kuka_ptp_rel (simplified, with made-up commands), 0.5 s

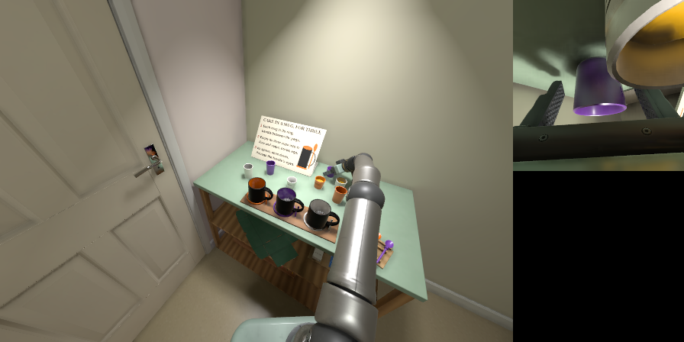R joints 30 71 -2 37 43 53 -74, 794 -319 28, 59 25 -77, -38 93 0, 80. Torso joints 424. Camera 19 147 667, 78 -2 -63, -3 -100 0

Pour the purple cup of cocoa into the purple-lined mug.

PTP_REL {A1 -0.12, A2 0.61, A3 -0.01, A4 -0.75, A5 -0.03, A6 0.03, A7 0.28}
GRIP(39.9)
